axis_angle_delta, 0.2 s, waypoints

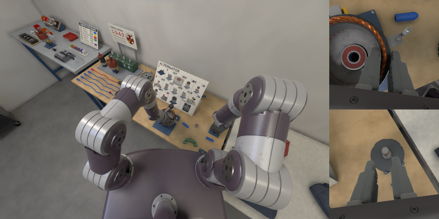R 336 -347 223, 34 -44 -83, -80 -61 -1, 24. L 396 -42 109, 24 -46 -86, -89 -45 -1, 17. Base. Head 0 58. Camera 12 -1 872, 53 0 -85, 0 -100 0

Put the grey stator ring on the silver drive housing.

right position: -0.1 0.0 0.0
left position: 0.0 0.0 0.2; rotation: 0.17 -0.98 -0.08 0.5; gripper: 0.0
base: 0.0 0.0 0.0
